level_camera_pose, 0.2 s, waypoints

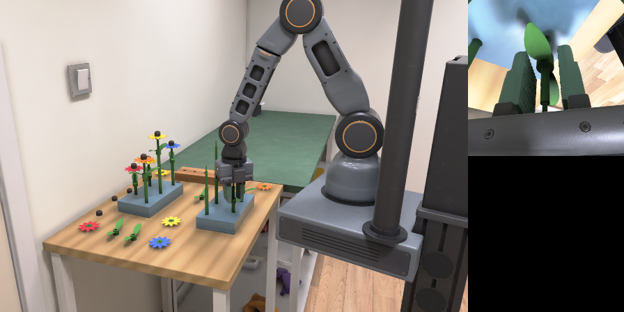R 3 457 1027, 0 100 -1, 94 0 33, 24. Base. Camera 544, 0 31 95, 100 -1 0
R501614507500600499594500533024 B500500500

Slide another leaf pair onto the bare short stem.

R501612507
